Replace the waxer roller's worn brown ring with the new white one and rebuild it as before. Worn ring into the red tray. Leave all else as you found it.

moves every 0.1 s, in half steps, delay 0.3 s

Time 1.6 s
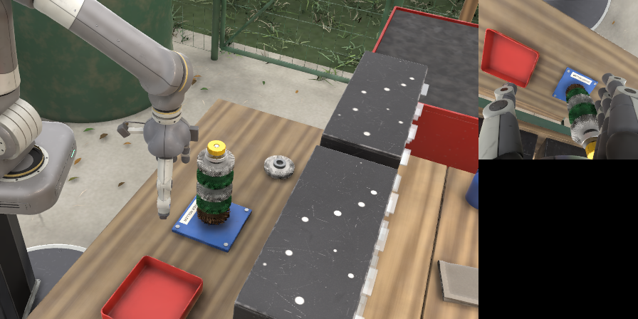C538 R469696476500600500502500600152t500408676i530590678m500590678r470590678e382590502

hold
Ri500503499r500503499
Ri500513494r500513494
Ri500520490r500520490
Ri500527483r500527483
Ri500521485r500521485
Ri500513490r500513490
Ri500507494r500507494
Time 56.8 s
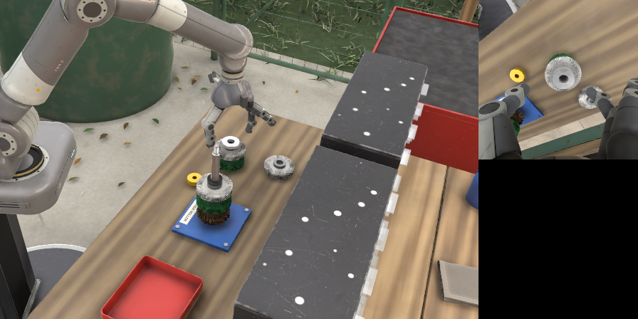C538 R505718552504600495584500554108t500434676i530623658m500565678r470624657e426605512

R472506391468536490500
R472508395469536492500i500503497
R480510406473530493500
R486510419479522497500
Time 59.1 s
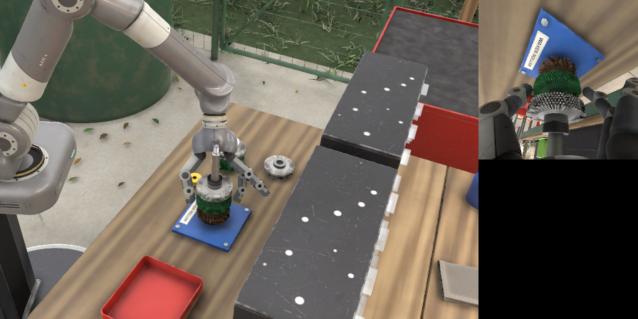C538 R496725497505589455599500510096t500438676i530621660m500557678r470624657e419601510

Rt500504500m500495500
Rm500492499
Rt500515500i500499500m500476497r500495504
Rt500526498i500496503m500461492r500493506
Rt500529497i500493505m500458490r500492506
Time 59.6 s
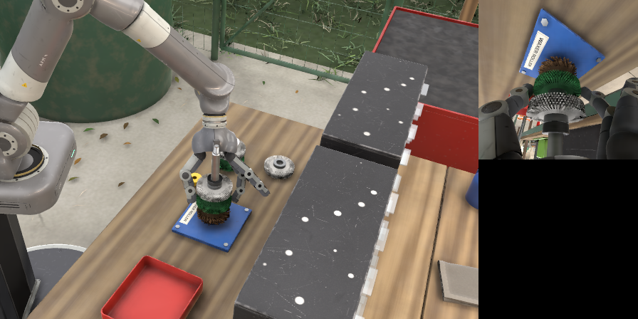C538 R496725497505589455599500510087t500442676i530621660m500552678r470624657e419601510

R500490500t500531495i500495504m500456488r500492506
R500472500i500497502r500492506
R500452500i500499501r500492505
R500436500t500530496r500492505
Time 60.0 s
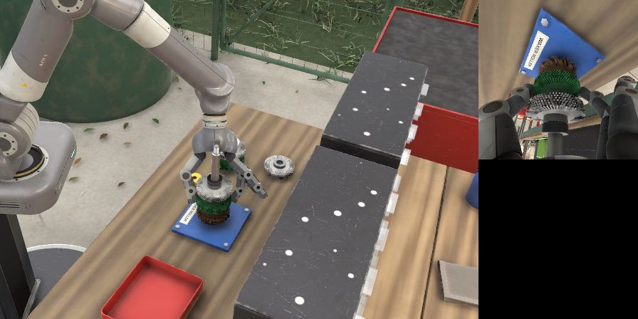C538 R496725497505589455599500510083t500443676i530611668m500549678r470617663e419601510

R500428500i500497502r500492505
R500426500i500498501r500492505
R500426500r500492504
R500426500i500499501r500492504
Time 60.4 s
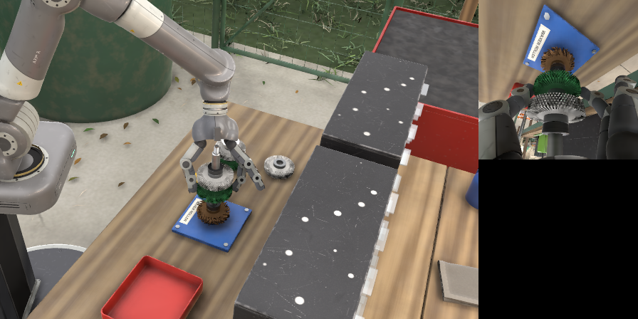C538 R496714497505589455599500511083t500444676i530609669m500550678r470607670e413598509

R500426500i500496502r500494503
R500428500i500497502
R500428500
R500426500i500498501
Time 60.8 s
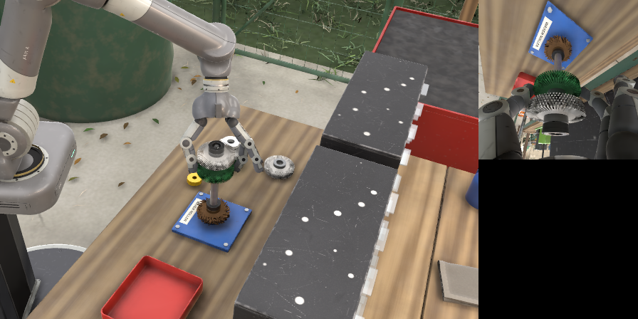C538 R496697497505589455599499511083t500444676i530607671m500550678r470597675e405595509

R501428504i500500499
R502432512500498500500i500500499
R504442530498494502500i500498501
R509458551498490502500i500494503
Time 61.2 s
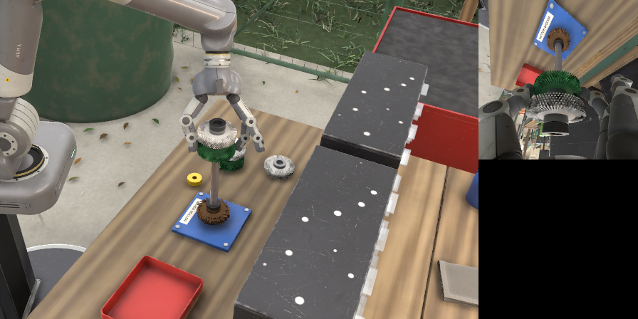C538 R496681497505589455599500510083t500444676i530603673m500550678r470595676e400593508

R513480567500486500500
R512502575500484500500
R510528577500484500500i500497501
R512556577500482500500
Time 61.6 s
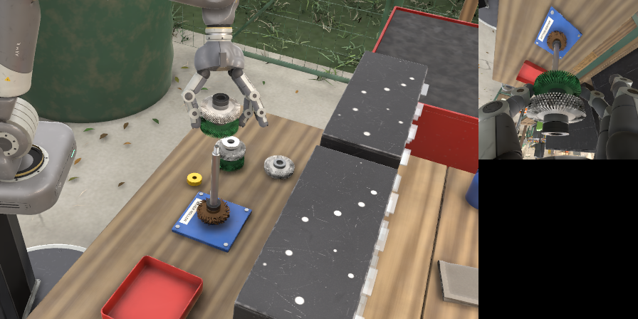C538 R498670506507589455599500516083t500444676i530599674m500550678r470595676e398593509

R512574575500480500500
R510582577500478500500
R510584581500478500500
R513586583502478498500
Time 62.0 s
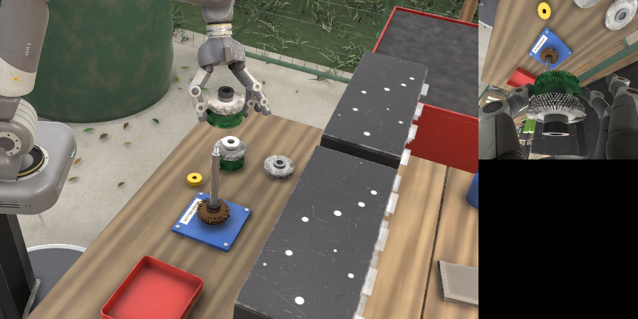C538 R500679522513589456596500529083t500443676i530596676m500549678r470595676e402594513

R512586581502478498500
R510582579502478500500
R509574573502480500500
R510564561502482500500
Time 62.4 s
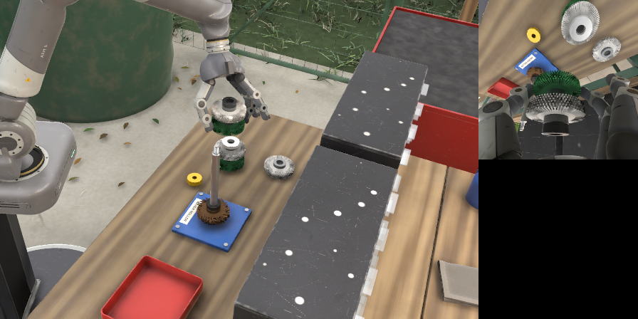C538 R503698540520589459590500545083t500443676i530595676m500549678r470595676e411598518

R506548546502486500500
R506530528502492498500
R504514516502494498500
hold
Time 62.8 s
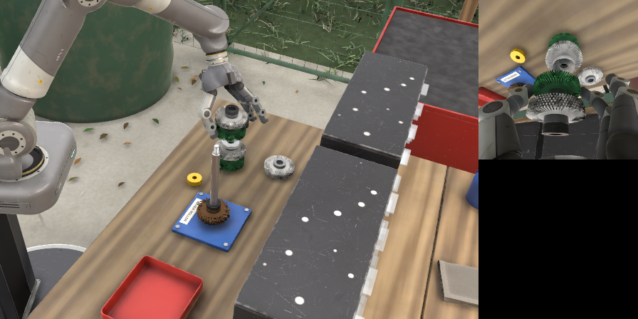C538 R505714555525589462582501557083t500443676i530595676m500549678r470595676e420604525

hold
hold
hold
R500510498
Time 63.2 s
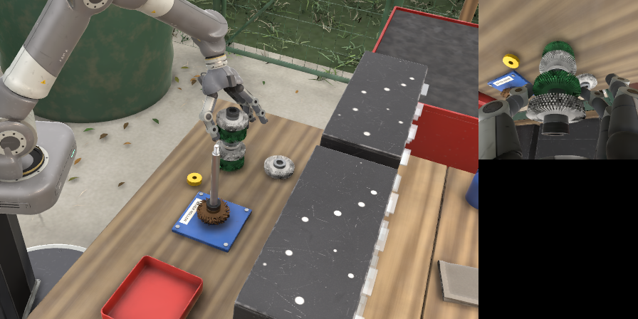C538 R506717559527589464580500560083t500443676i530595676m500549678r470595676e422606527

R502520498
R502522498
R500518500
R500516500
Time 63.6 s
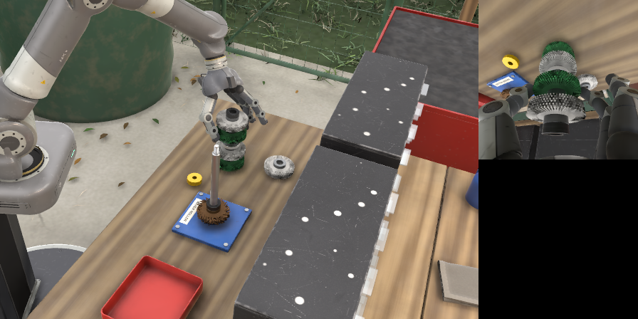C538 R506718558527589464580500560083t500443676i530595676m500549678r470595676e423606527

R500514500
R500508500
hold
hold
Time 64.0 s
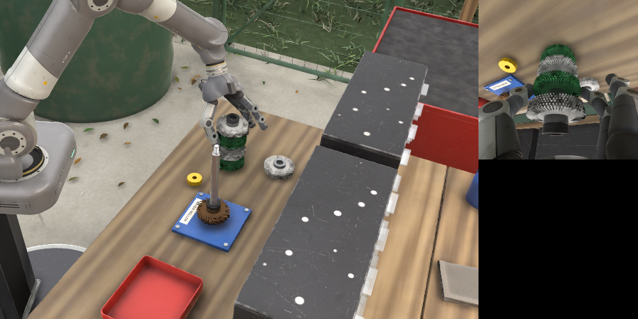C538 R506723558527589464580500559083t500443676i530595676m500549678r470595676e425607528

Rt500523497i500499500m500466493
R500500500t500508500i500499500m500488499
Rt500499500i500501500m500501500
Rt500498500i500501500m500502500
Rt500497500m500502500
Rt500496500m500503500
R500498500t500489500i500514492m500514500r500515492
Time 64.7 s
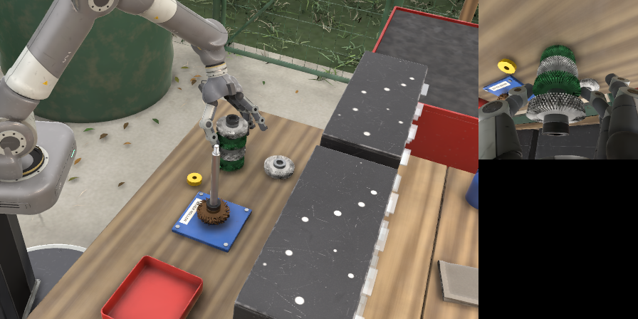C538 R506723558527589464580500560087t500441676i530596676m500551678r470595676e425607528

R500496500t500489500i500517491m500512500r500520489
R500480500t500493500i500516490m500508500r500519488
R500460498t500498500i500515489r500515489
R500440498t500502500i500512490r500511491
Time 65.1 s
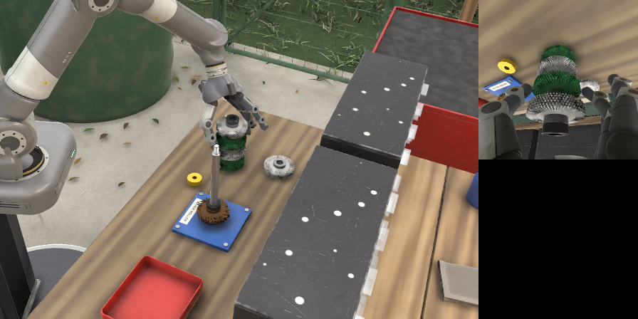C538 R506723558527589464580500560102t500434676i530603672m500560678r470603672e425607528

R500426498t500503499i500509493
R498420498t500503499i500505496r500504497
R497422492498504500500
R493440477498508500500
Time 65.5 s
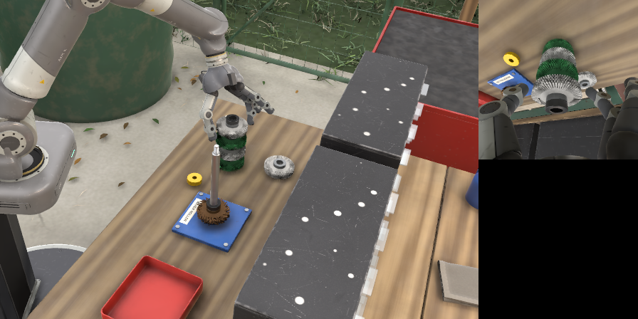C538 R506713558527589464580500560110t500431676i530621660m500564678r470622659e422605527

R488460457500512500500
R483480432500520500500
R477500414500526502500
R474528405500532502500
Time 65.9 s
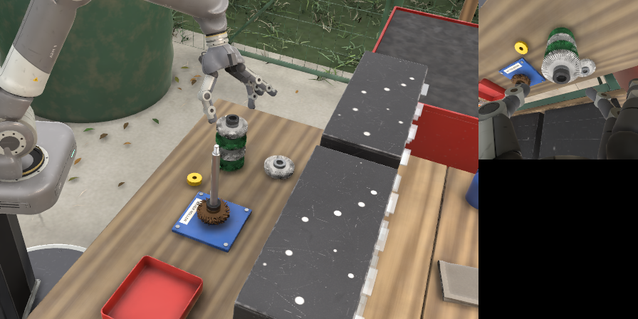C538 R505698555526589463582500557108t500433676i530624657m500564678r470625657e415601524

R473552403500534500500e503498475
R478574410498534500500
R480584422498532500500
R482580440500526500500
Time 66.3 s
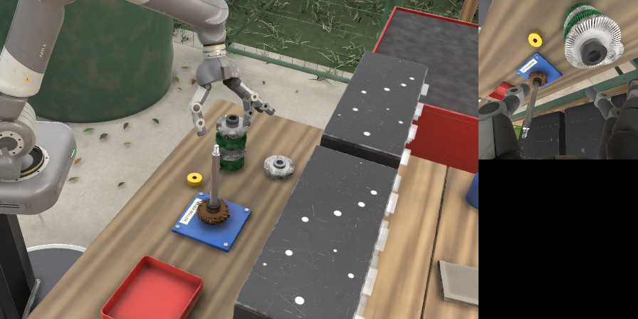C538 R500700535517589459592500538108t500433676i530624657m500564678r470625657e410598519

R485564449500522500500
R489544465500516500500
R495528480500510500500
R497512490
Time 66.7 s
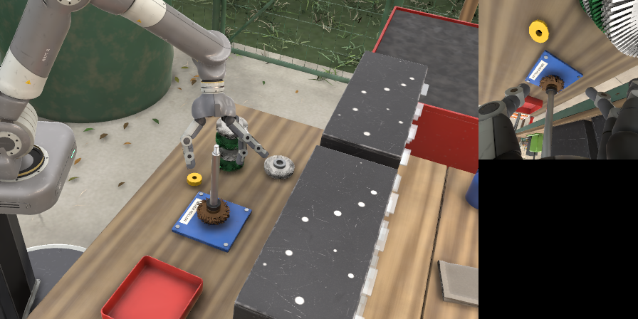C538 R495718519508589455599500517108t500433676i530624657m500564678r470624657e415599516

hold
hold
hold
R503506490t500503500m500496500
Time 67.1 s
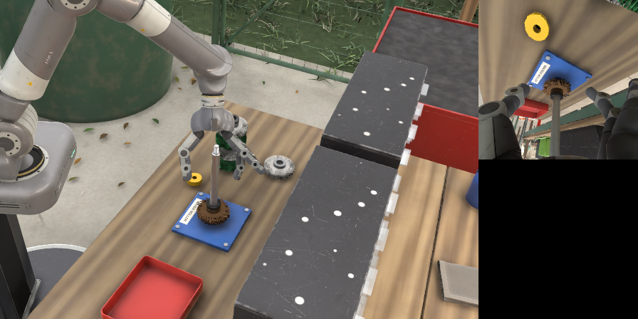C538 R494723515505589455599500510108t500433676i530624657m500564678r470624657e419601515

R503510477t500511500m500488500
R502512469m500488500
R502510469t500509500m500488500
R502512469t500506500m500488500
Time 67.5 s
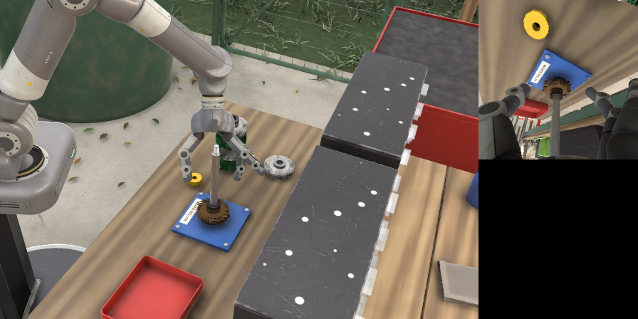C538 R494724514505589455599500510104t500435676i530624657m500562678r470624657e419601515

R504512469t500505500m500488500
R504512469t500506500m500489500
R502512471t500511500m500495500
R502512469t500512500m500496500
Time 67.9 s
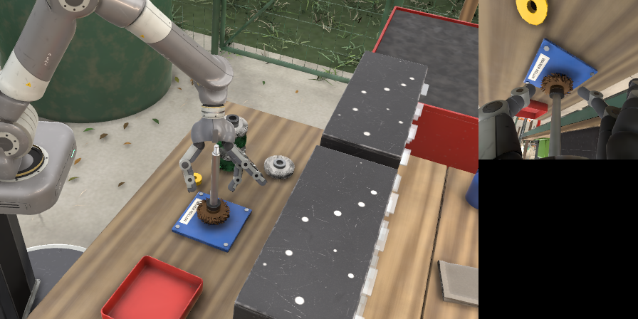C538 R495726507505589455599500510078t500445676i530624657m500546678r470624657e420601513

R502510469t500501500m500498500
R503510473t500505500i500497502m500487498r500498501
R501508480i500501500m500499500r500500499
R501506490t500505500r500501499
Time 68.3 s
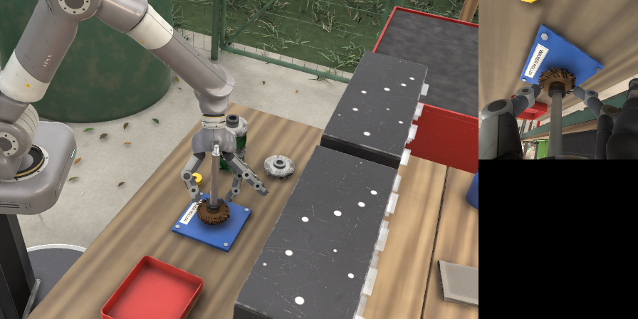C538 R496729500505589455599500510060t500455676i530624657m500539678r470624657e421602511

Rt500504500
R500500500
hold
Rt500504500m500496500
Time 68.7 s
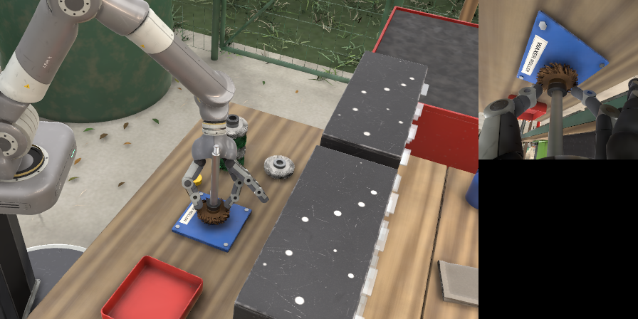C538 R496730497505589455599500510054t500458676i530624657m500536678r470625657e422602510

Rt500505500m500495500
Rt500505500m500495500
Rt500505500m500495500
Rt500505500m500495500
Rt500505500m500495500
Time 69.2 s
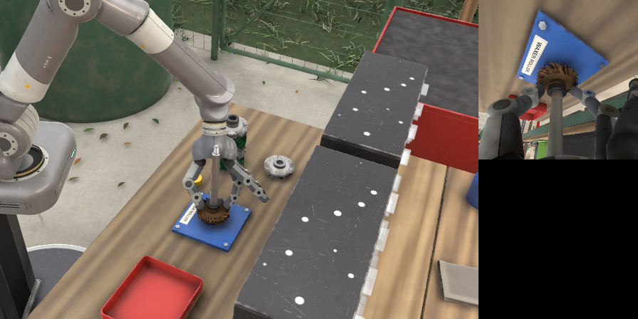C538 R496730497505589455599500510047t500463676i530624657m500533678r470625657e422602510

Rt500505500m500495500
Rt500501500m500495500
Rt500505499i500499501m500493498r500499501
R500500500t500515495i500494505m500478492r500495505
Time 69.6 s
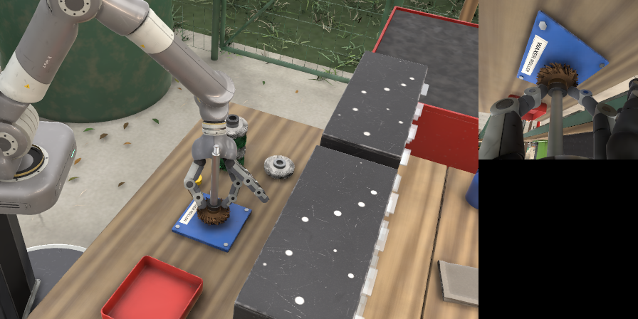C538 R496730497505589455599500510036t500468676i530624657m500528678r470625657e422602510

Rt500525491i500493506m500466484r500493506
Rt500527490i500492506m500463482r500492506
R500496500t500527490i500492506m500462482r500491507
R500480500i500492506r500494504
R500462500i500492505r500497502
